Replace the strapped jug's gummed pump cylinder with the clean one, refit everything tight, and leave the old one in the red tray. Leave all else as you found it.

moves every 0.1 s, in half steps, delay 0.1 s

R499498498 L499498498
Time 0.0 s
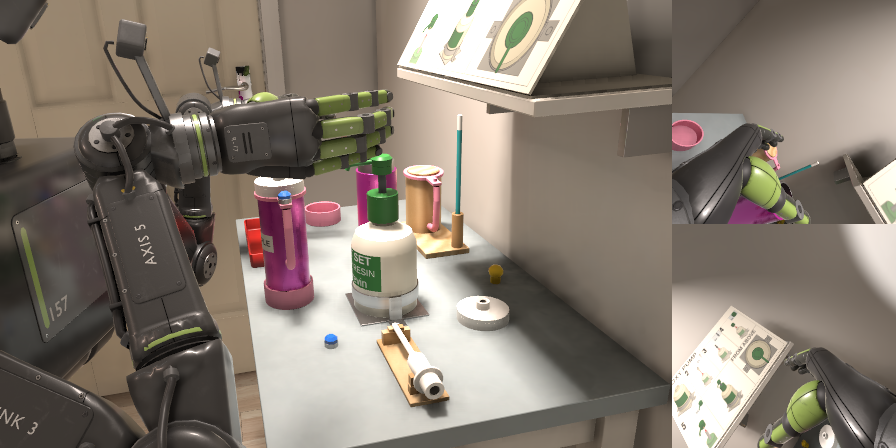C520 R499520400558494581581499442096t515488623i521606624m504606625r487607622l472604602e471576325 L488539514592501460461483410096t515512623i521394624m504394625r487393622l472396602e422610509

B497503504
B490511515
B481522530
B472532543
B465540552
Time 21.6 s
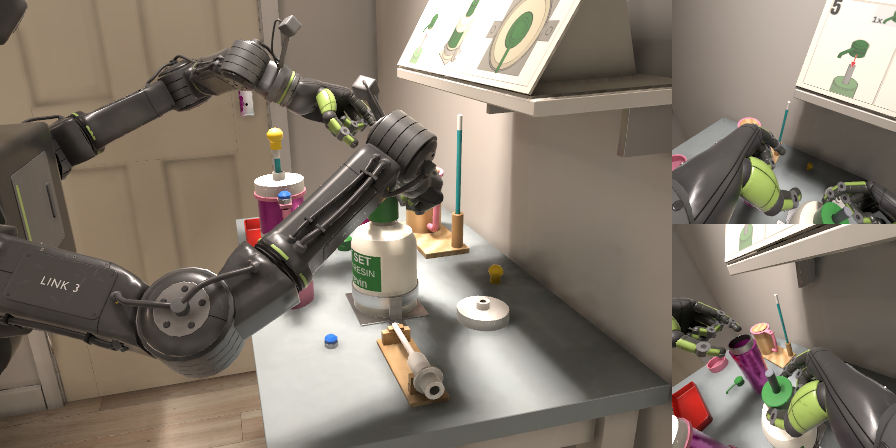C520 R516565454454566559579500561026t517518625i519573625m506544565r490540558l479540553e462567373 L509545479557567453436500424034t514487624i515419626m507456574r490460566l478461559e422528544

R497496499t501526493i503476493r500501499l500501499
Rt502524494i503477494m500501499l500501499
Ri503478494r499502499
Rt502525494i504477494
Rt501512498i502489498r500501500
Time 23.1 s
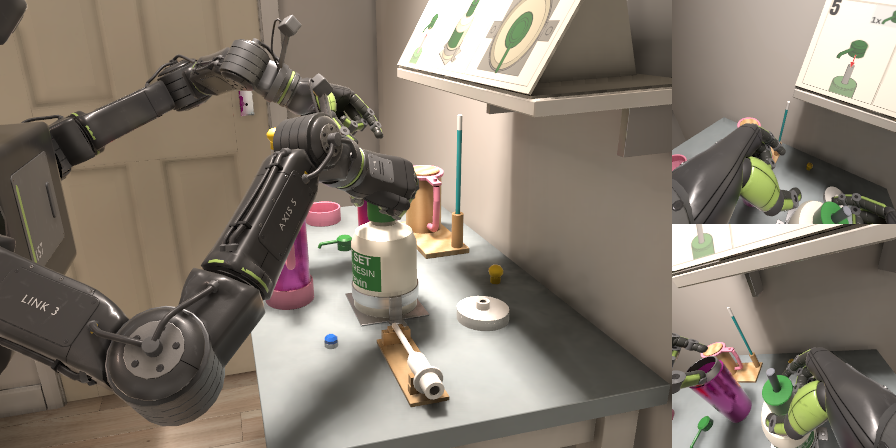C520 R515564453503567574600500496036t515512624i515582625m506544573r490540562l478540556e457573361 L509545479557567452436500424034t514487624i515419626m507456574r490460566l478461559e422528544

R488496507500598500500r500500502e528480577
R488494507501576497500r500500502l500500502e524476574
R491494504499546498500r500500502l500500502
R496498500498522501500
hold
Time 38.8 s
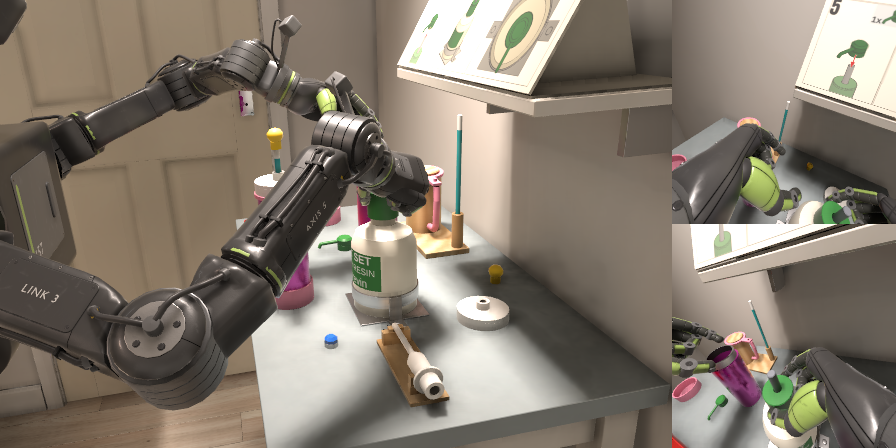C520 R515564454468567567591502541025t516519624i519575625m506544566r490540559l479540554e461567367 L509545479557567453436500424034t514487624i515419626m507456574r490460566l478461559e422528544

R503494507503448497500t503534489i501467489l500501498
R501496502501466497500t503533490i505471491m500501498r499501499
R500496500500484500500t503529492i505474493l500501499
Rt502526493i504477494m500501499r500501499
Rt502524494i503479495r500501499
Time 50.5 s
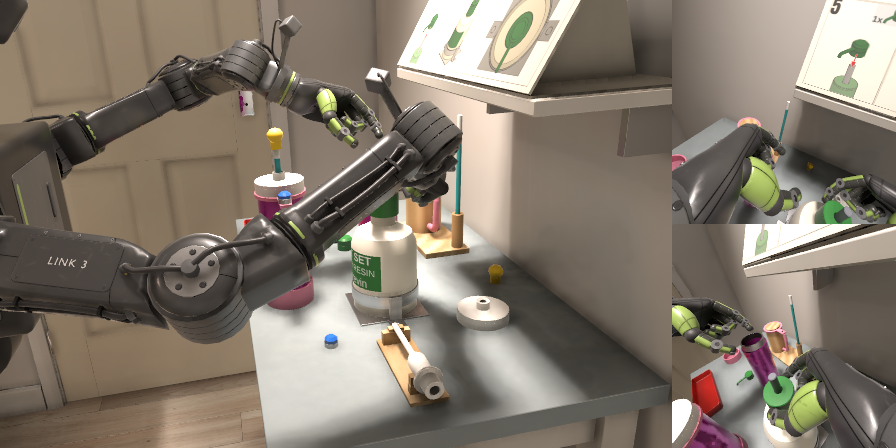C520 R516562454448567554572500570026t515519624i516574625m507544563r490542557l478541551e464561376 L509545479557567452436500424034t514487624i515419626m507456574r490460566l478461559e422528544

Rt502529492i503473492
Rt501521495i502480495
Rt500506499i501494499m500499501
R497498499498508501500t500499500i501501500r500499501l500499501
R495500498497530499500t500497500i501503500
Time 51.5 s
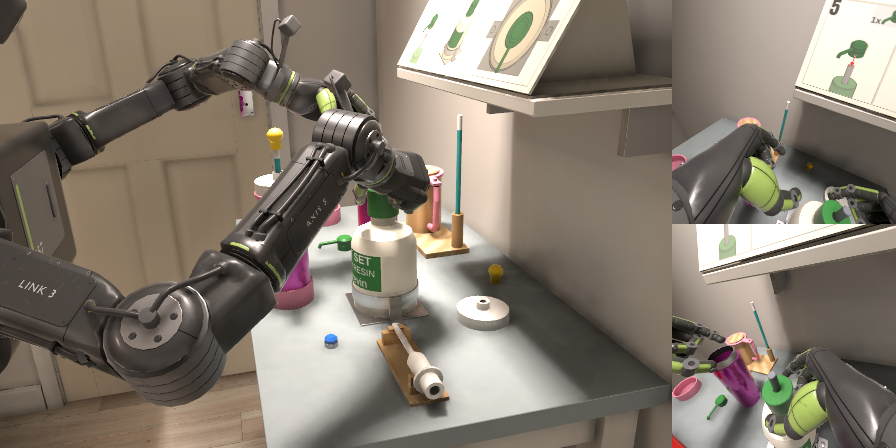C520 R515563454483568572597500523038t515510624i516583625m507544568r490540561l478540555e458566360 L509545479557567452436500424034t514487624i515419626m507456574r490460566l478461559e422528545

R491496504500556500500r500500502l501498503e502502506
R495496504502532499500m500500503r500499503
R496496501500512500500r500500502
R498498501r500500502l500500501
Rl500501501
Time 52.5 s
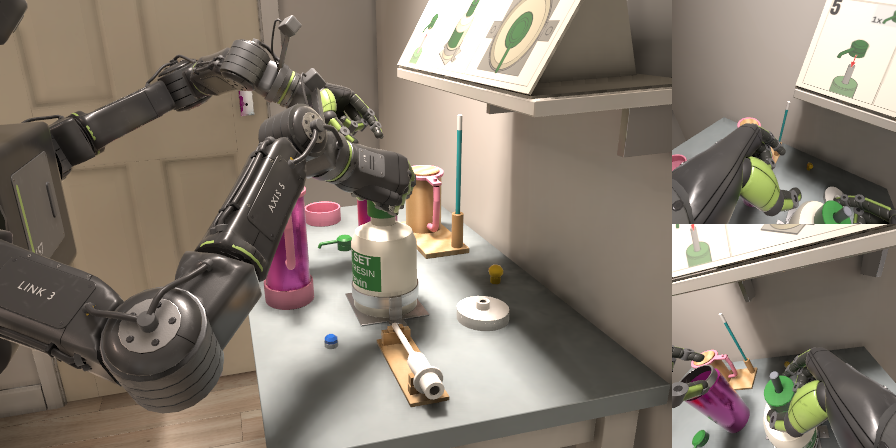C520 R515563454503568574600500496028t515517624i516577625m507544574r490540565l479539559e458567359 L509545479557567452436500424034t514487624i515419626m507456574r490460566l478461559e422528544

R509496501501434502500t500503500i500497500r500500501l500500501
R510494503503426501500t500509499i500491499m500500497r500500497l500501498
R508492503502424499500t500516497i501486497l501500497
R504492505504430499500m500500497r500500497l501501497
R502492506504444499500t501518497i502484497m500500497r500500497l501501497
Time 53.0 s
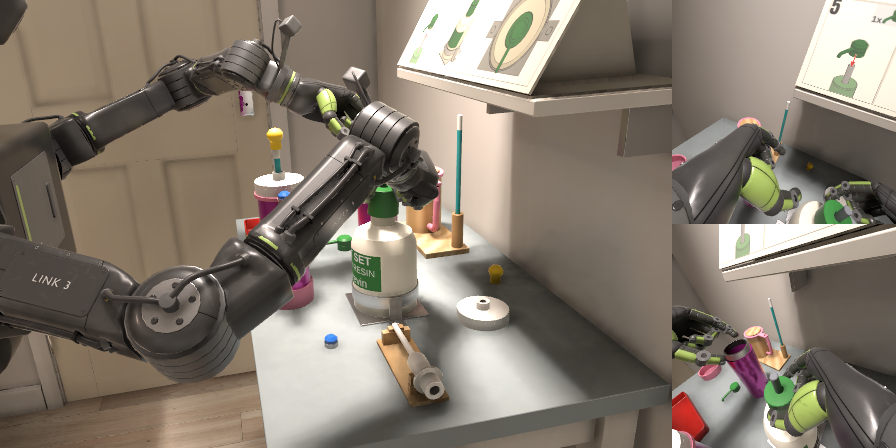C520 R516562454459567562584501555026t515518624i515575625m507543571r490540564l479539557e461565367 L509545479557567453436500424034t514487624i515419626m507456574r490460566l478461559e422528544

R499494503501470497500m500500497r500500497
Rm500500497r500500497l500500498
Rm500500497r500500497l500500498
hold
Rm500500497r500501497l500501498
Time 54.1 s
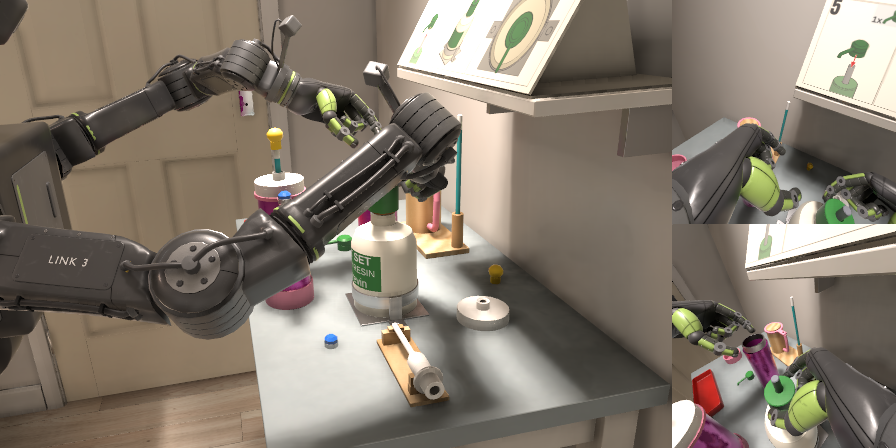C520 R515560454449568553572500570026t515519625i515575625m507544563r490542556l478542551e464559377 L509545479557567452436500424034t514487624i515419626m507456574r490460566l478461559e422528544

R496458500497522499500
R494444496499532498500
R492434497500540500500
R493434498502540499500
R493440498502536499500
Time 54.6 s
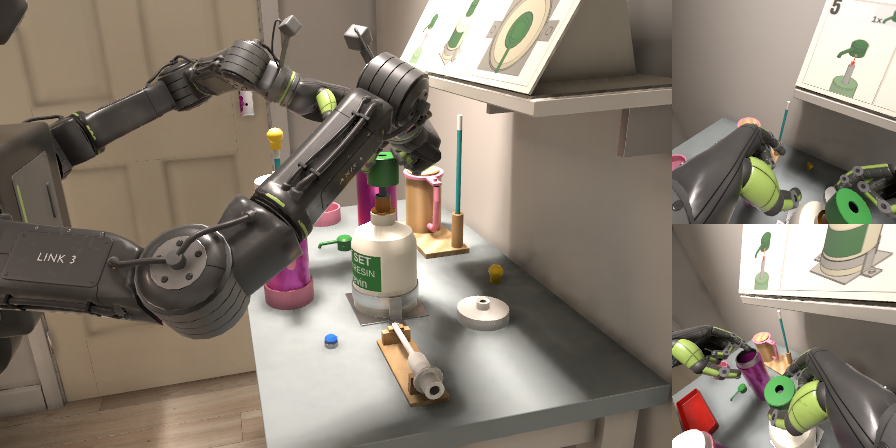C520 R515548454462569562586501552026t515519625i515575625m507545562r490543556l478542550e463556371 L509545479557567452435500424034t514487624i515419626m507456574r490460566l478461559e422528544

R489458494501528502500
R482480486500520504500e490490469
R460498464502520510500e480502443
R434508440506526517500
R421520423507530519500
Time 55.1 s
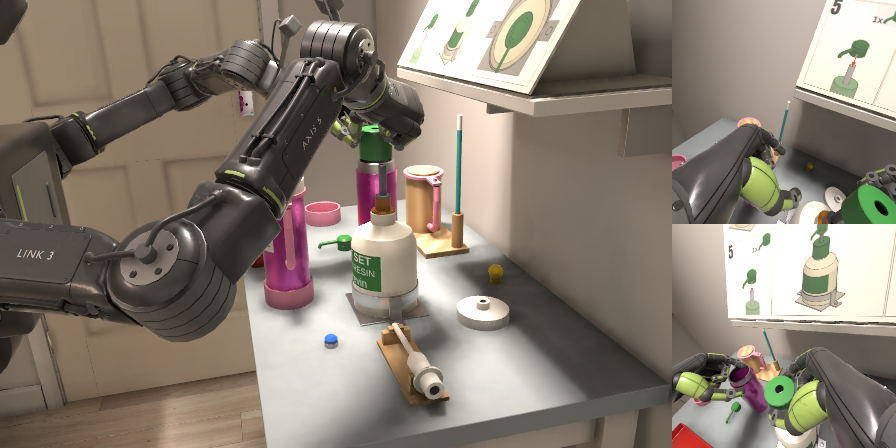C520 R511540451477567570596504528026t515519625i515575625m507545562r490543556l478542550e460553361 L509545479557567452436500424034t514487624i515419626m507456574r490460566l478461559e422528544

R421530419507530519500
R440552422502528512500
R464576428496524501500
R478594431494520496500
R485600433493518492500
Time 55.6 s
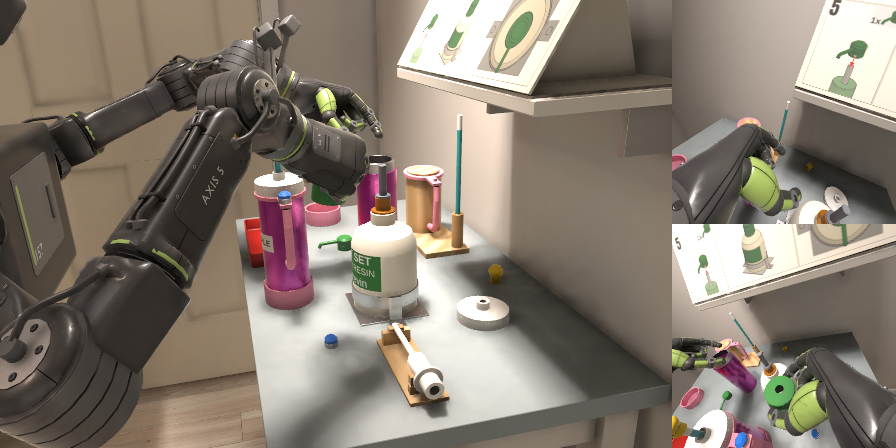C520 R495552431491562578599513501026t515519625i515575625m507545562r490543556l478542550e444560336 L509545479557567452435500424034t514487624i515419626m507456574r490460566l478461559e422528544

R487604432492518490500
R487604434490518491500
R489598438491518493500
R491592443493518492500
R492578458495512493500
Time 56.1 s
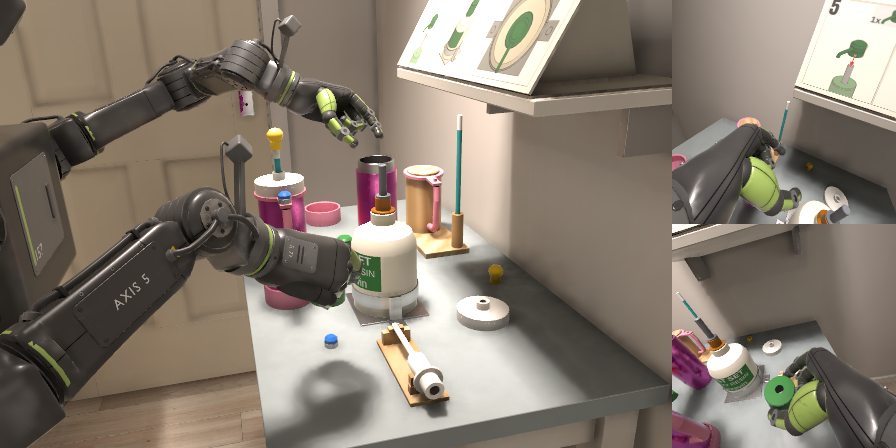C520 R493582411510568573598504482026t515519625i515575625m507545562r490543556l478542550e419562317 L509545479557567452435500424034t514487624i515419626m507456574r490460566l478461559e422528544

R493560477497506497500
R496550491497504499500
R497546497
R498536501
R498520501
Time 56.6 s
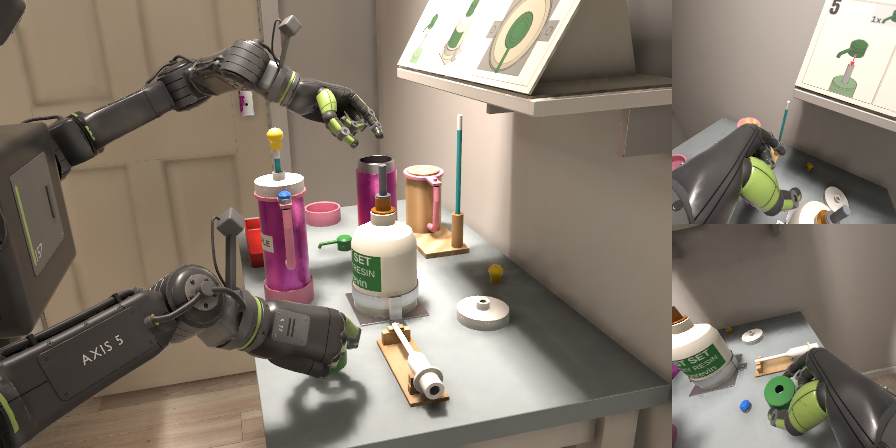C520 R492597406516569571597501477026t515519625i515575625m507545562r490543556l478542550e416563316 L509545479557567453436500424034t514487624i515419626m507456574r490460566l478461559e422528544

R498506501
hold
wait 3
R497496503
hold
hold
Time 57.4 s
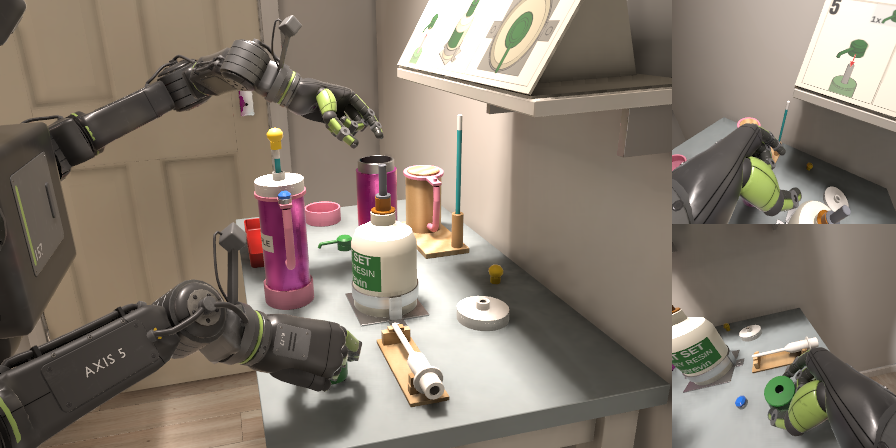C520 R492600406516569571597501477026t515519625i515575625m507545562r490543556l478542550e416564316 L509545479557567453436500424034t514487624i515419626m507456574r490460566l478461559e422528544

R499496503
R499498503501500497500
R498500501
R496504501
R496506501499500498500
R498508501
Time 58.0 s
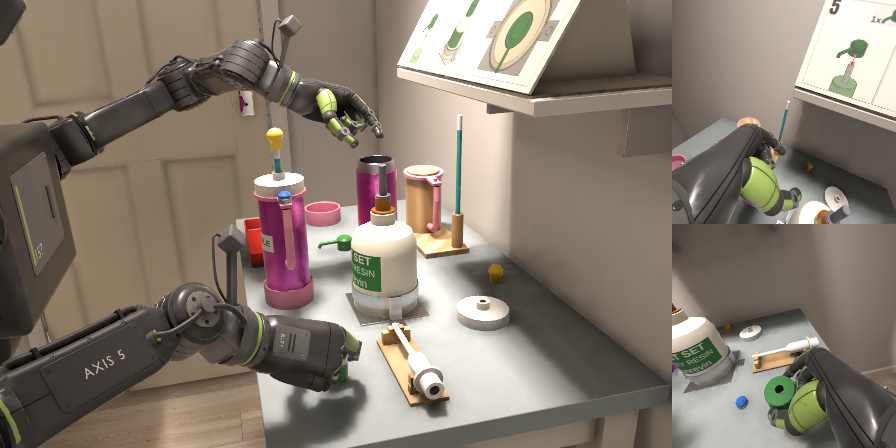C520 R492601407516569571597500477026t515519625i515575625m507545562r490543556l478542550e416564316 L509545479557567453436500424034t514487624i515419626m507456574r490460566l478461559e422528544

R498506501
R499506503
R499506503
R498506501
R498496501
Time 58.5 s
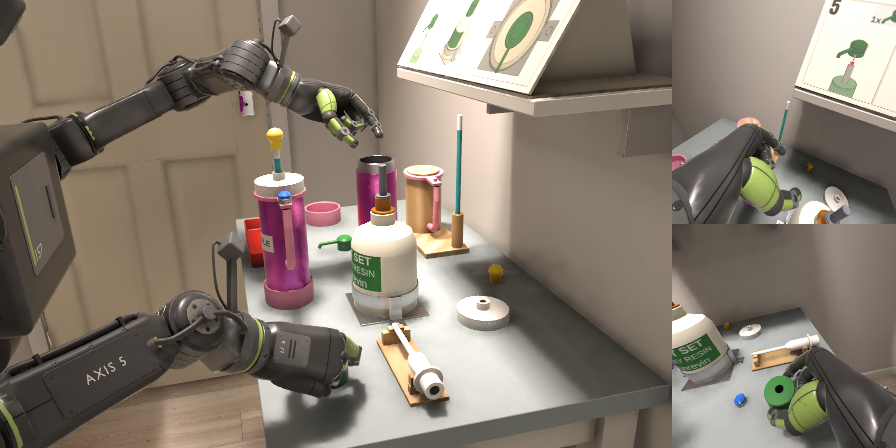C520 R493602407517569571597500477026t516519625i515575625m507545562r490543556l478542550e416565316 L509545479557567453436500424034t514487624i515419626m507456574r490460566l478461559e422528544

hold
hold
hold
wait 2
Rt501509499i501491499
R498498501502498499500t500501500i500499500
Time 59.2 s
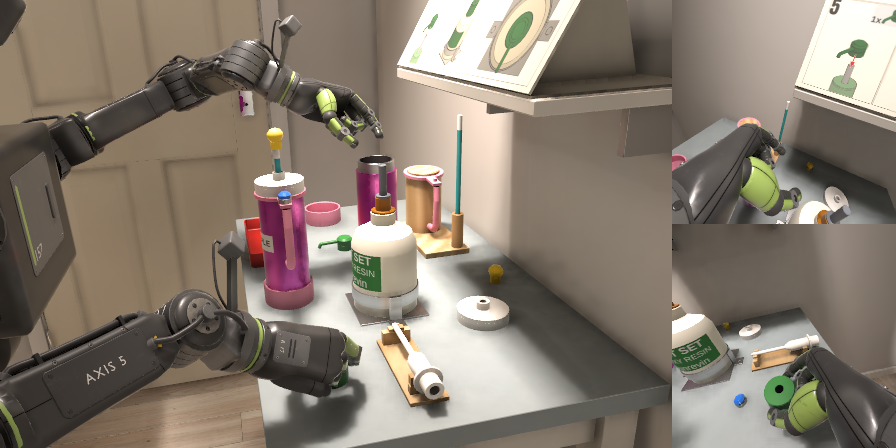C520 R493602407517569571597500477027t515519625i515576625m507545562r490543556l478542550e416565316 L509545479557567453436500424034t514487624i515419626m507456574r490460566l478461559e422528544

Rt500498500i500502500
R498498501500502500500t500496500i500504500
R497492499t500496500i500504500
R497484497
R494468490t500498500i500501500m500499505r500499502l500499501
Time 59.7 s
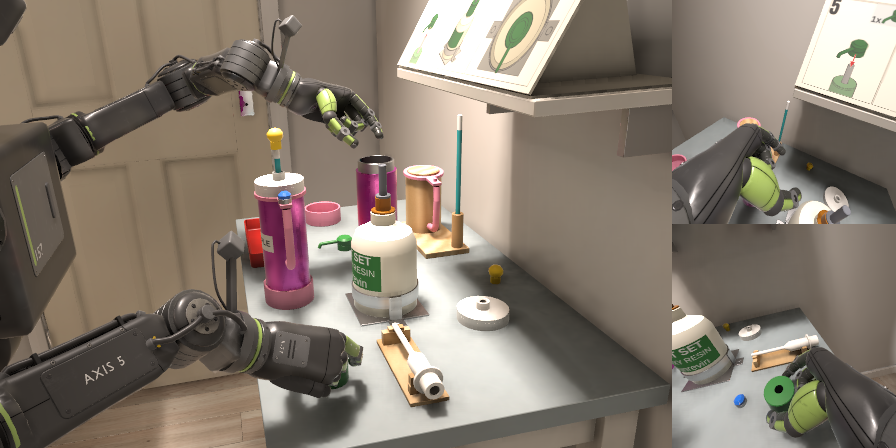C520 R493601406517568571597500477033t515514625i515580625m507545562r490543556l478542550e415565316 L509545479557567453436500424034t514487624i515419626m507456574r490460566l478461559e422528544

R493456481m500499506r500498506l501498505
R493452481m500500506r500498504l500498504
R496450489m500500506r500497504l501498506
R502448512499504498500m500500505r500499505l500499504
R512444536499510498500m500499504l501500504
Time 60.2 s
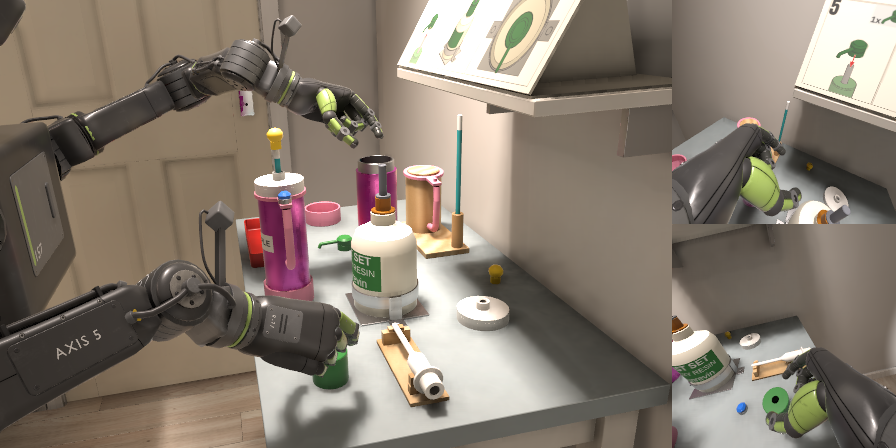C520 R492590402518568571597500476034t515513625i515581625m507544571r490540561l479539556e412558314 L509545479557567453436500424034t514487624i515419626m507456574r490460566l478461559e422528544

R519432561500514500500m500499503l500500502
R525418576502518499500r500500502
R527412586502520499500r500500501e623538592
R527410586500522500500e625510608
R525408587499522498500e618488615
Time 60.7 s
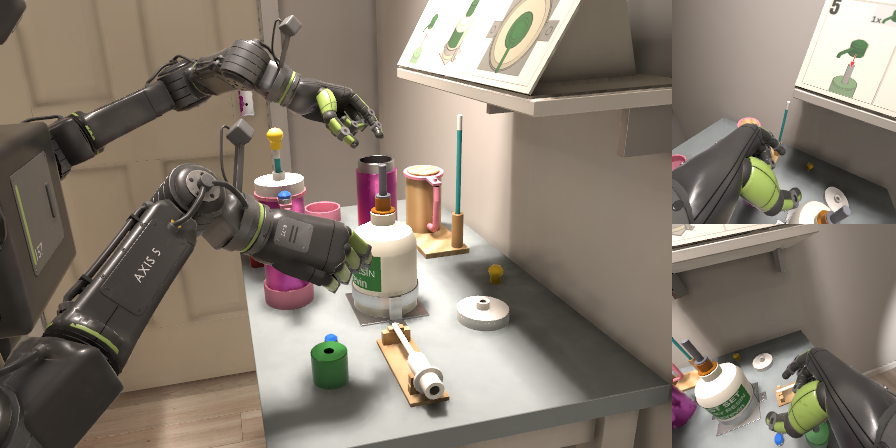C520 R498571420528567568592500462034t515513625i515581625m507543574r490540566l478539559e434569328 L509545479557567453436500423034t514487624i515419626m507456574r490460566l478461559e422528544

R524410585501520497500
R524418579502518499500
R522426573500518500500
R521458559499514498500
R520490546
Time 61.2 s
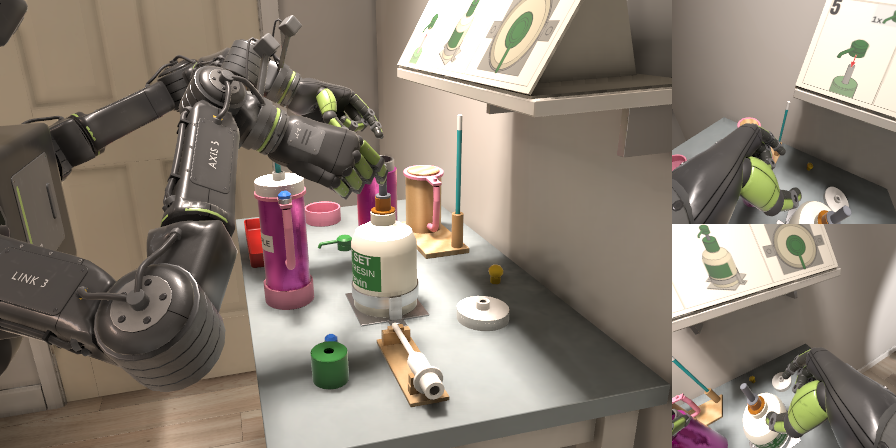C520 R506549441540567563584500446034t515513625i515581625m507543574r490540566l478539559e459561358 L509545479557567453436500424034t514487624i515419626m507456574r490460566l478461559e422528544

R521518537
R519528533
R513524523
R507514512
hold
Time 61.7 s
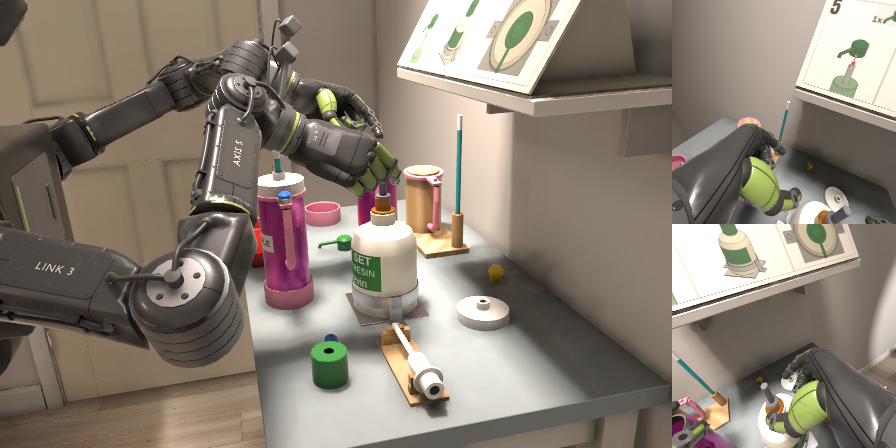C520 R511554449541567562584499445034t515513625i515581625m507543574r490540566l478539559e462562368 L509545479557567452436500424034t514487624i515419626m507456574r490460566l478461559e422528544

R498500501
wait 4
R499500498
hold
R497498499500502500500
hold
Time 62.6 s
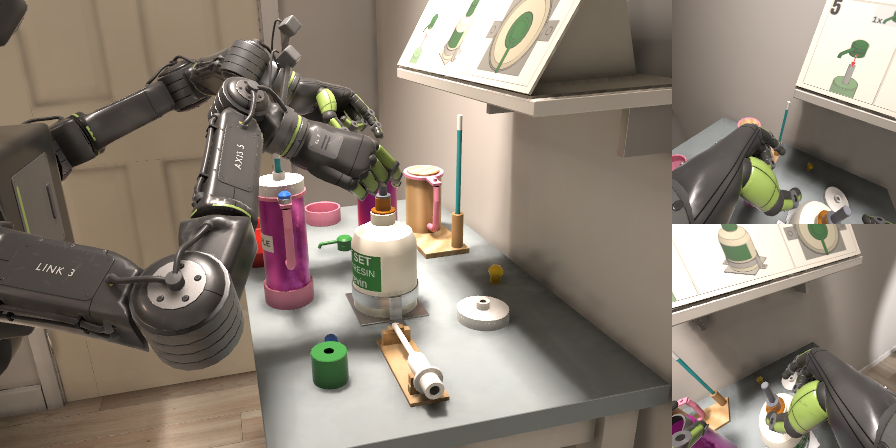C520 R511555450541566562584499445034t515513625i515581625m507543574r490540566l478539559e462563368 L509545479557567452436500424034t514487624i515419626m507456574r490460566l478461559e422528544

hold
R502504506t500505500i500495500e500498500
R506510510
R510514515i500495500
R511516517501498502500t500505500i500495500
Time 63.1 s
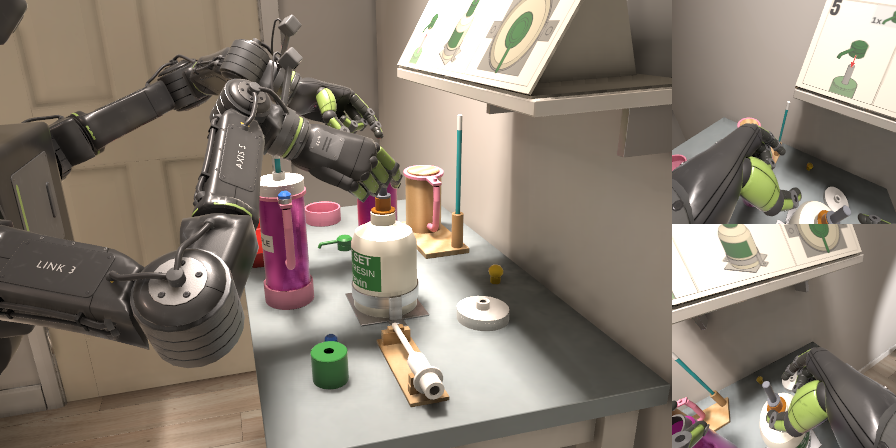C520 R512556451542567562583499445029t516516625i515577625m507543574r490540566l478539559e462562369 L509545479557567452436500424034t514487624i515419626m507456574r490460566l478461559e422528544

R508512514i500495500
R505508509t500505500i500495500
Rt500505500i500495500
Rt500505500i500495500
Rt499505500i499495500
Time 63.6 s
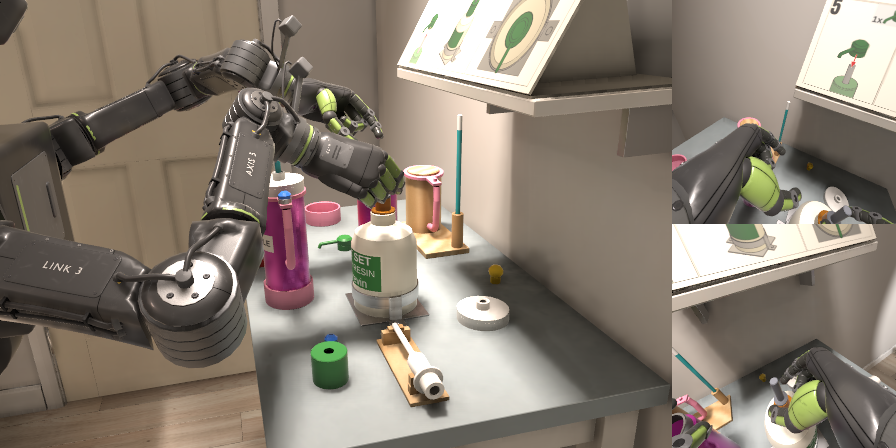C520 R514559454541567562584500445019t516523625i515570625m507543574r490540566l478539559e462564371 L509545479557567452436500424034t514487624i515419626m507456574r490460566l478461559e422528544

Rt499506500i500495500
Rt499506500i500495500
Rt500506500i501494500
Rt500506500i500495500
Rt500506500i500494500
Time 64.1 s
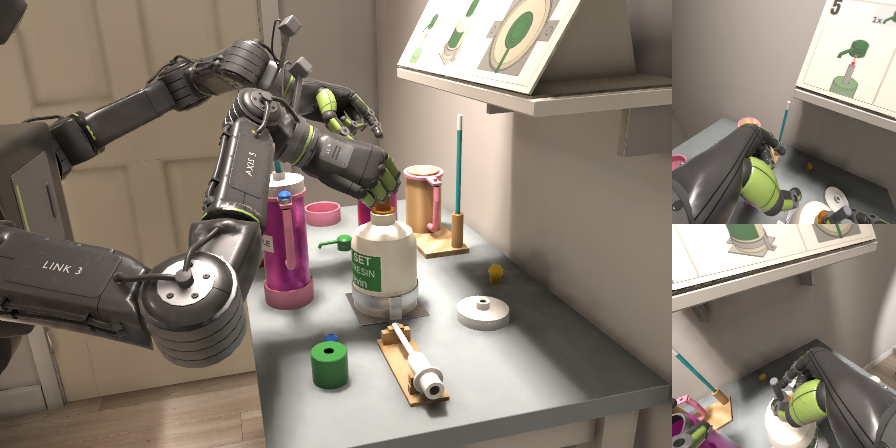C520 R514559454541567562584500445007t515531625i515562626m507543574r490540566l478539559e462564371 L509545479557567452436500424034t514487624i515419626m507456574r490460566l478461559e422528544

Rt500506500i501494500
Rt500503499i500497499
Rt501506498i501495498m500500499
Rt501510496i502491496m500500497r500500497l501501498
R498492501t501513496i502488496
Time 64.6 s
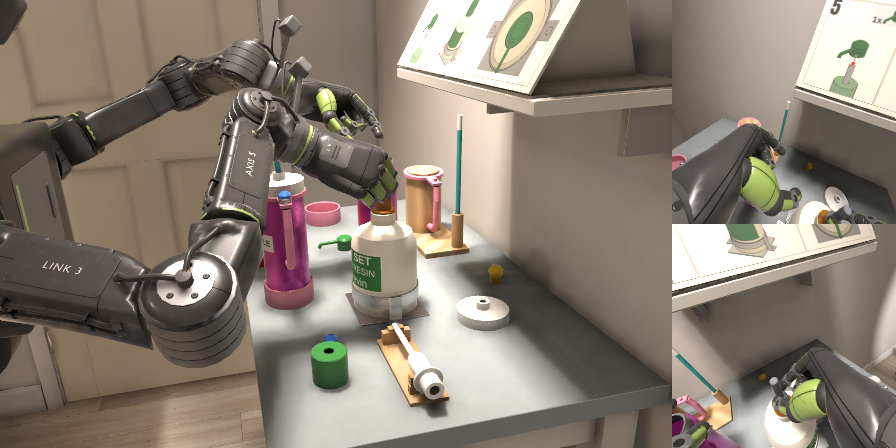C520 R514559454541567562584500445001t515535625i516558626m507543574r490540566l478539559e462564371 L509545479557567452436500424034t514487624i515419626m507456574r490460566l478461559e422528544

R498486501t501512496m500500497r500500497l501501497
R498482501m500500497r500500497
R497484499m500500497r500500497l500500498
R497490499m500500497r500500497l500500498
hold
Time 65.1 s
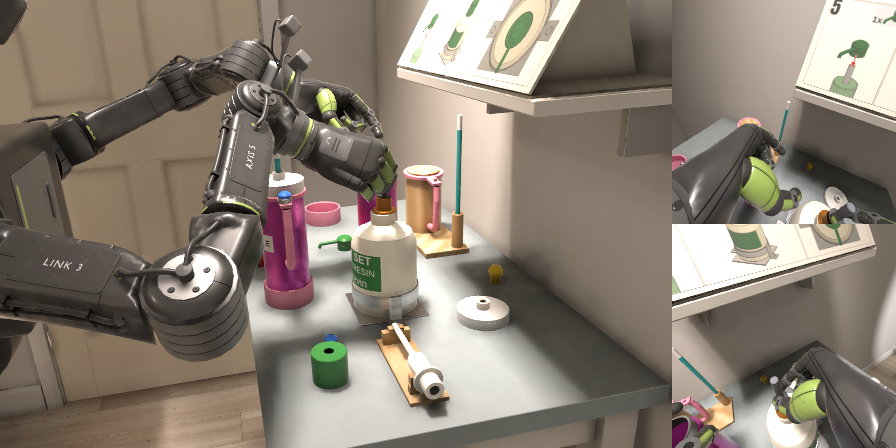C520 R514557454541567562584500445000t515536624i516558626m507543570r490540561l479540556e463562372 L509545479557567452436500424034t514487624i515419626m507456574r490460566l478461559e422528544

Rm500500497r500501497l500501498
hold
Rm500500497r500501498l500501498
R497494499 Lt501492500i501508499m500500499r500500499
R497486499m500501498r499501498l500501498 Lt500497501i500503500m499500500r500501500
R498472501 L499498496500504500500t501488499i501512499m500500499r500500499l501500499
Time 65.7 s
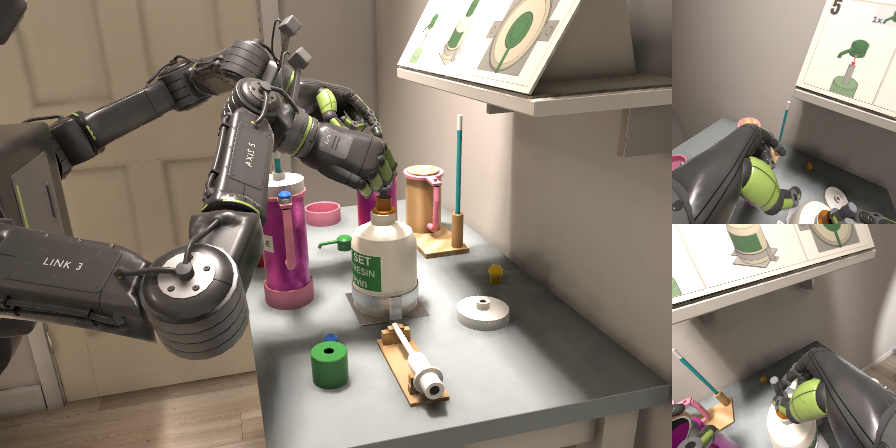C520 R514556454541567562584500445000t515536624i516558626m507544565r490541557l478541552e463562372 L509545479557567452436500424028t515483624i515423625m507456574r490460566l478461559e422528544

R498464501 L502498489499510498500t500502500i500498500m500500501r500500501l501500500
R499462498m500501499r500502499 L506502472497524497500
R500470494 L511504455495538498500l500500501
R504480477e498484484 L513506444492550497500
R510486453 L517506438492556497500
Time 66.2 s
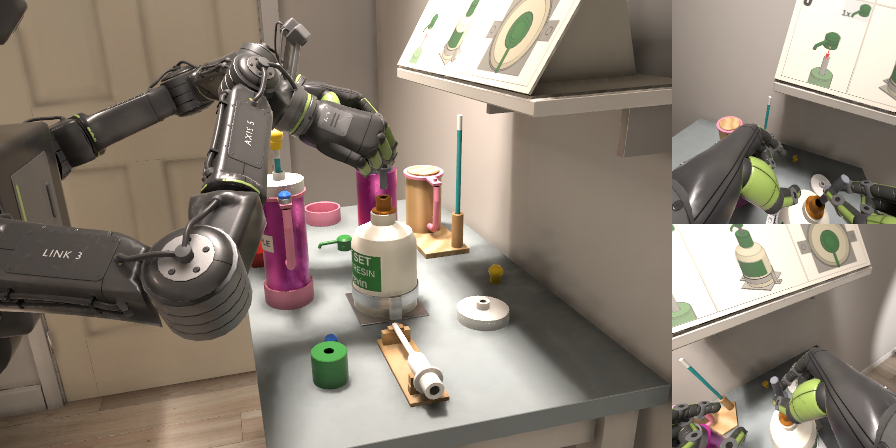C520 R515548453541567562584500445000t515536624i516558626m507545563r490543555l478542551e464558374 L510546471546565440421500439029t515484624i515423625m506456575r490460567l479461560e423531545

R520490424500498500500 L516506436492554497500r500500499
R526488400 L515508439492550495500m500500499e523526481
R530488388500498500500 L510518453494538496500
R528486389 L506530472497524497500
R525488398499498498500e464500428 L501542487
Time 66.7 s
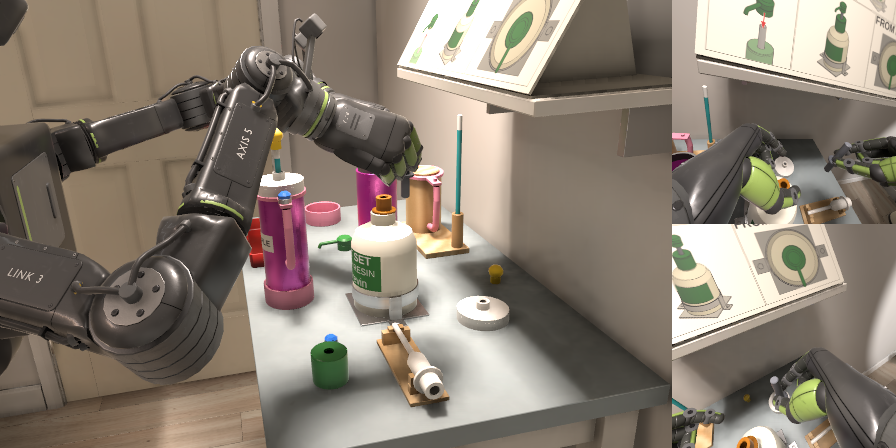C520 R521546430540567563584500446000t515536624i516558626m507545563r490543555l478542551e458558357 L513550456518560422403500477030t515484624i515422625m506456574r490460566l479461560e427539542

R521490415 L498546494
R514490443 L497536497
R507494469 L497520499
hold
R499498498500500500500
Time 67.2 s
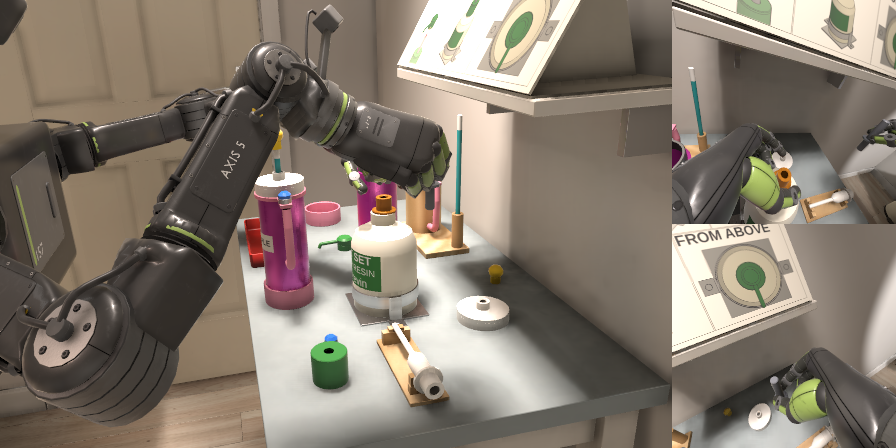C520 R526544413540567563585499447000t515536624i516558626m507545563r490543555l478542551e452559345 L513559455516559421402500480030t515484624i515422625m506456574r490460566l479461560e428545542

hold
hold
R496498501
hold
L497498503
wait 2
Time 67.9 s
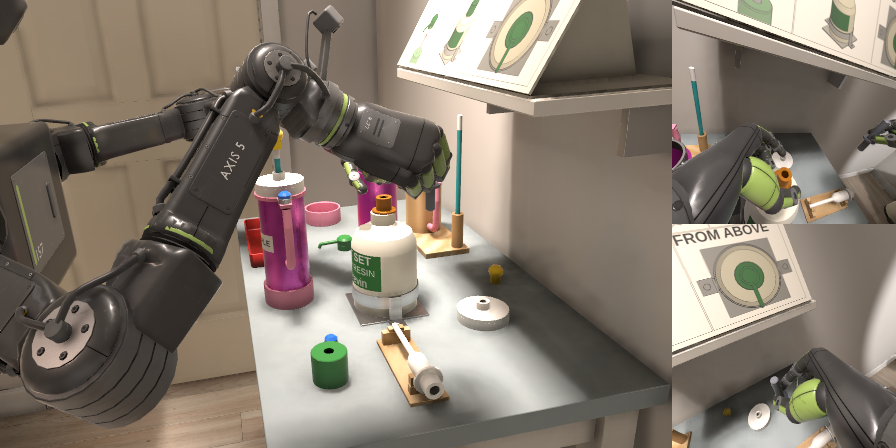C520 R525544413540567563585500447000t515536624i516558626m507545563r490543555l478542551e451559344 L513559455516559421402500480030t515484624i515422625m506456574r490460566l479461560e428545542

hold
L499506503500502500500
L499514503
L499520503
L498524501497500499500
L498520501
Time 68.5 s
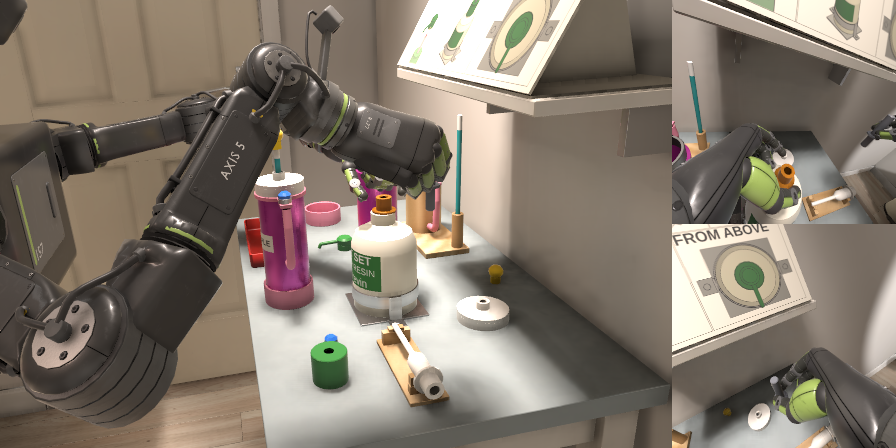C520 R525544413540567563585500447000t515536624i516558626m507545563r490543555l478542551e451559344 L514562455516559421402500481030t515484624i515422625m506456574r490460566l479461560e428546542

L500512500
hold
L498500501
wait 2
L497498503500498500500t500495500i500504500
hold
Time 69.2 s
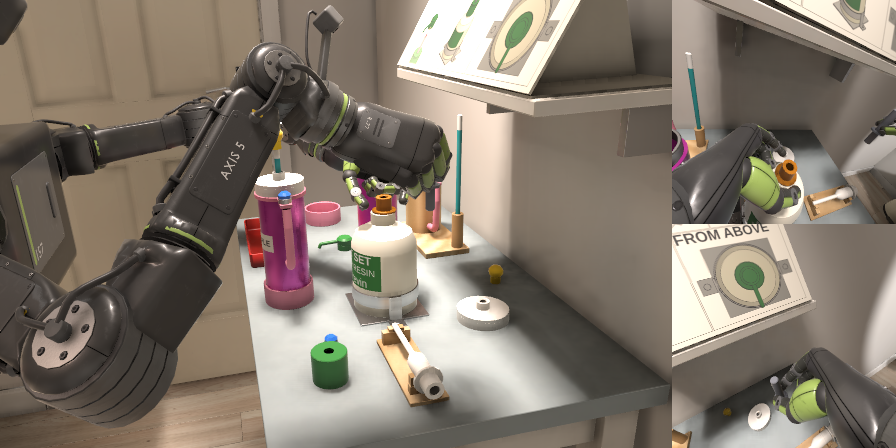C520 R525544413540567563585500447000t515536624i516558626m507545563r490543555l478542551e451559344 L514565455516558420402500480030t515484624i515422625m506456574r490460566l479461560e428549543

L498498501i500504500
L498498501500502500500t500496500i500504500
Li500504500
L498496501t500497500
Lt500496500i500504500
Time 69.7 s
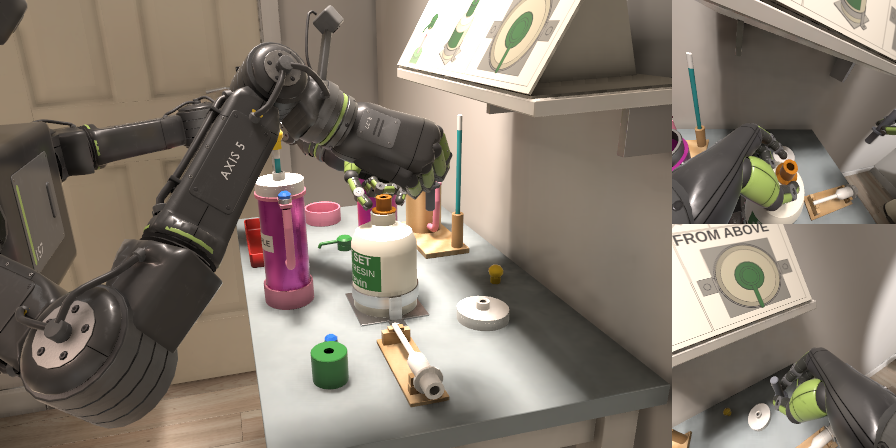C520 R525544413540567563585500447000t515536624i516558626m507545563r490543555l478542551e451559344 L514565455516559421402500481020t515478624i515429625m506456574r490460566l479461560e428549543

hold
Lt500496500i500504500
Lt500496500i500504500
Lt500496500
Lt500496500i500504500
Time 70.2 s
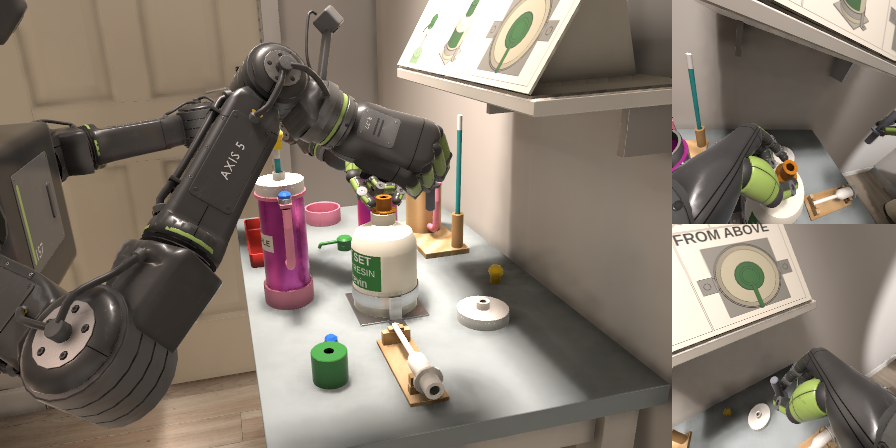C520 R525544413540567563585500447000t515536624i516558626m507545563r490543555l478542551e451559344 L514565455516559421402500480013t515473624i516434625m506456574r490460566l479461560e428549543

L498490501t500501500i500504500
L498478501t500497499i500503499
L498448501t501488497i501510497m500500498r500500498l500500498
Rt502511497i502488496 L498420501t502479493i503516494m500500497r500500497l501500497e503456490
L496398501t502478493i503518493m500500497r500500497e500446489
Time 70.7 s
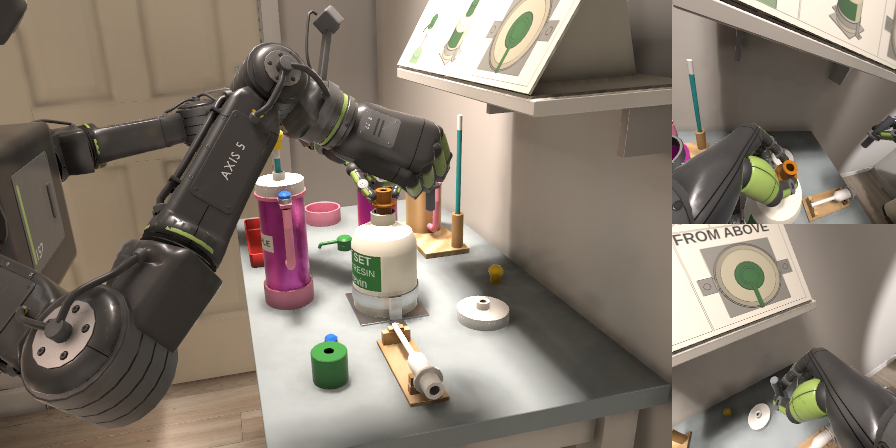C520 R526544413540567563585500447000t515536624i516558626m507545563r490543555l478542551e451559344 L514560455516558420402500480010t515471624i515437625m506456573r490460565l479461559e428547542

L496392501i503519493m500500497r500500497l501499497e501446485
L498390501m500500497r500500497
L499394503m500500497r500500497l500500498
L496410501m500500497r500500497l500500498
L493434505504498499500
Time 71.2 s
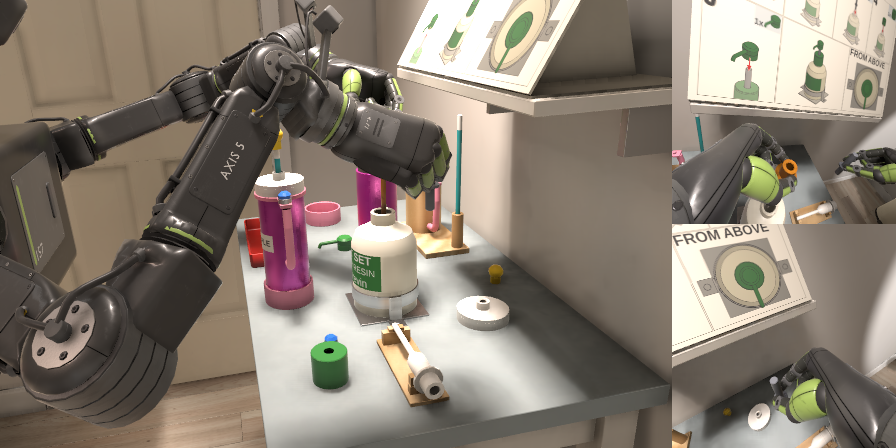C520 R525544413540567563585500447001t515536625i516557626m507545563r490543555l478542551e451559344 L514533455515559421402500481008t516470624i516437625m507456569r490460561l479460555e429533538

L483472517515496501500m500500497r500499497l500499498
L469504531530494499500
L453528546545492500500m500500497l500499498e470464522
L444540554555492502500e464460524
L439544558559490503500m500499498r499499499l500499499e465462520
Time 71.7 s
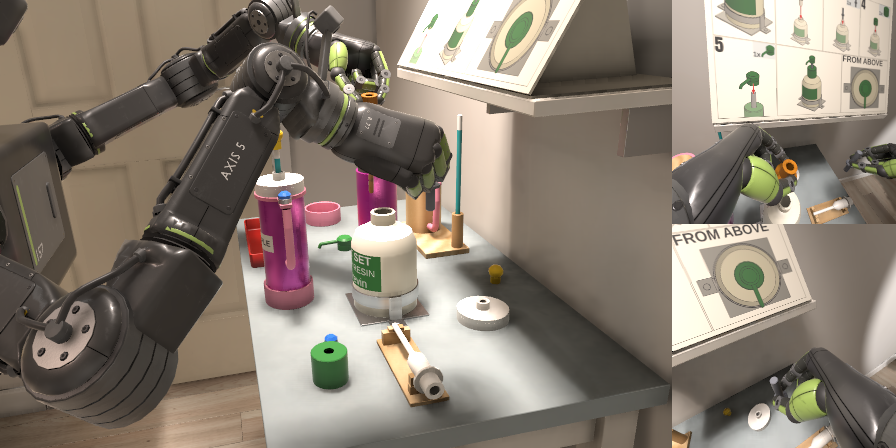C520 R526544413540567563585500447001t515536625i516557626m507545563r490543555l478542551e451559344 L508529461519574435403505477008t516470624i516437625m507456565r490459557l479459552e425524539

L438548556561490502500e469466514
L440548555563490501500e473468508
L438550556563492503500r500498499e478470504
L438552556562492504500e481474501
L437556554559492507500e486478497
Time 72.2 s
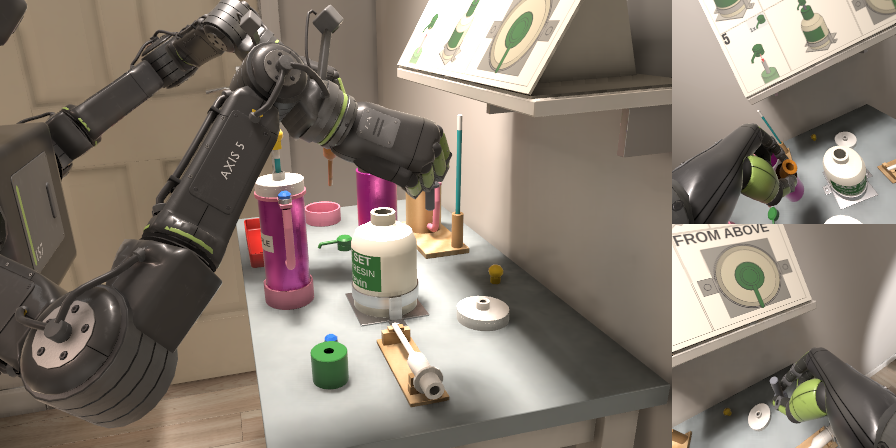C520 R525544413540567563585500447001t515536625i516557626m507545563r490543555l478542551e451559344 L493543478522597486405518475008t516470624i516437625m507455563r490458556l478458551e416515543

L437566552552494512500e491488499
L437578552544496519500e495498504
L437588552537498524500e499508509
L434590551534500528500e502514510
L436590551530500529500e505518509
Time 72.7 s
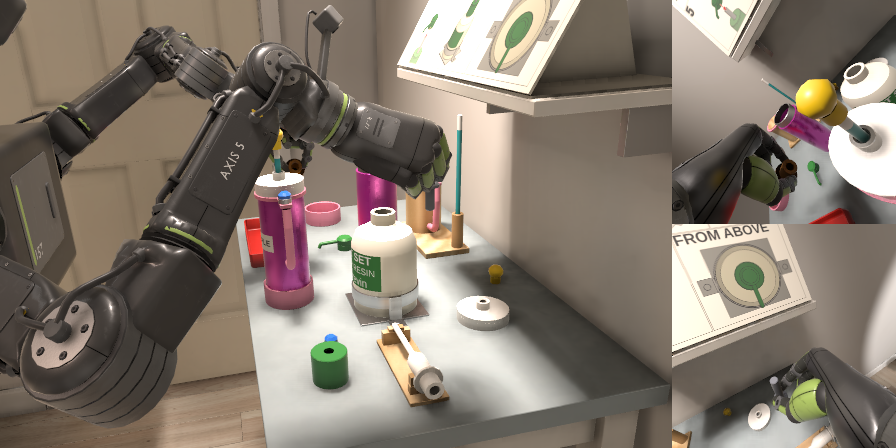C520 R525544413540567563585500447001t515536625i516557626m507545563r490543555l478542551e451559344 L475565496508594533403516479008t516470624i516437625m507455563r490457556l478458551e414514545

L438588550530498527500e510522505
L449578539524498523500e513522501
L461568528517500517500e516522498
L478556515510500509500
L490550506
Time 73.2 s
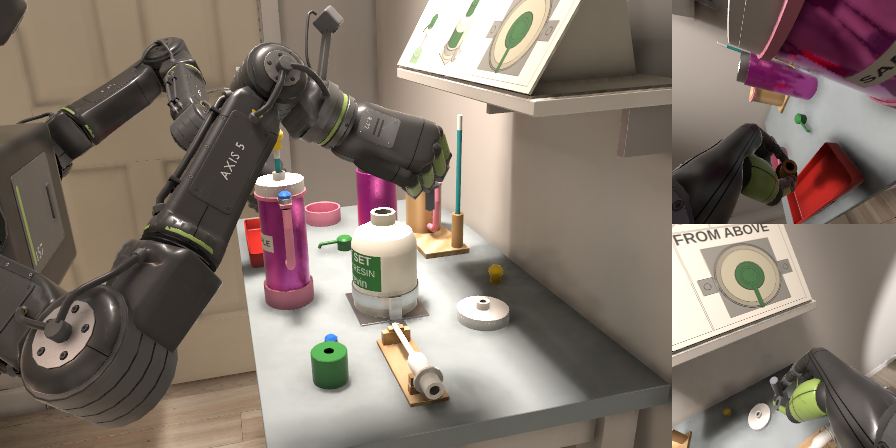C520 R525544413540567563585500447001t515536625i516557626m507545563r490543555l478542551e451559344 L462584507491585552402502481008t516470624i516437625m507455563r490457556l478458551e416519546

R498498501 L496536501501500502500
L498520501
L500506500
hold
L498498501
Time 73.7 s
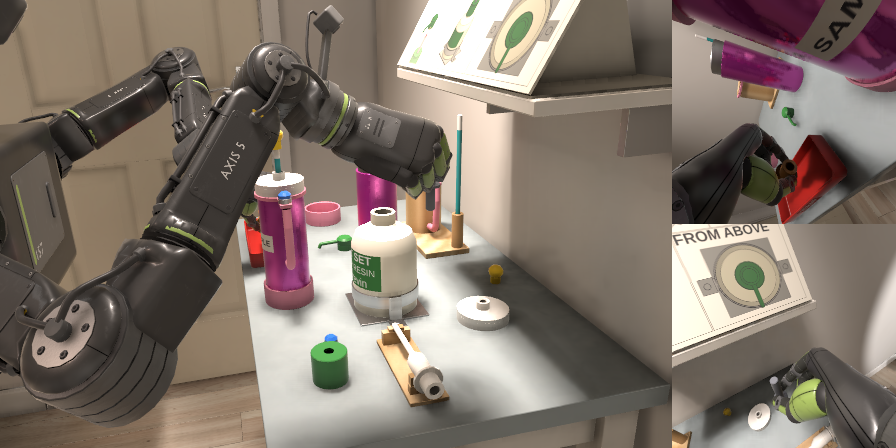C520 R526544413540567563585500447001t515536625i516557626m507545563r490543555l478542551e451559344 L461592508489584554402500481008t516470624i516437625m507455563r490457556l478458551e419523545

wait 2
L498502501497500499500
L498504501495500498500
L496508501493502498500
L496512501490502497500
L499516503
